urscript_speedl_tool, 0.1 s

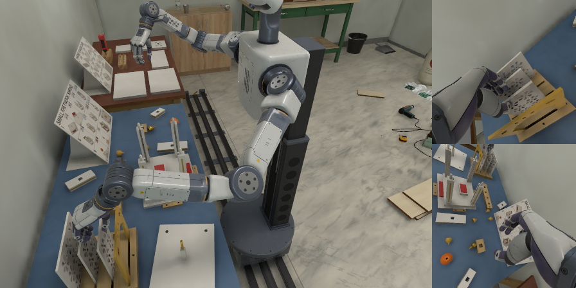R -345 507 1277, 0 100 0, -44 0 -90, 42, tips 15 18 124, 24 75 126, 6 75 125, -10 40 66, -22 40 59. L -353 680 465, -3 100 0, 99 3 14, 24, tips 15 -28 124, 21 -66 126, 4 -67 125, -12 -66 122, -28 -68 109. Base. Camera 895, -1 63 78, 100 1 0

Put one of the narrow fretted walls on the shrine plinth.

speedl(in_tool([0.000, 0.000, 0.000, 0.00, 0.00, 0.00]), a=5) # right
rq_move(143) # right
set_thumb([0.000, 0.000, 0.000]) # right
set_index([0.000, 0.000, 0.000]) # right
set_middle([0.000, 0.000, 0.000]) # right
set_ring([0.000, 0.000, 0.000]) # right
set_little([0.000, 0.000, 0.000]) # right
speedl(in_tool([0.004, 0.000, 0.067, 0.00, 0.00, 0.00]), a=5) # left
rq_move(220) # left
set_thumb([0.000, 0.000, 0.000]) # left
set_index([0.000, 0.000, 0.000]) # left
set_middle([0.000, 0.000, 0.000]) # left
set_ring([0.000, 0.000, 0.000]) # left
set_little([0.000, 0.000, 0.000]) # left
set_base([0.000, 0.000, 0.00])
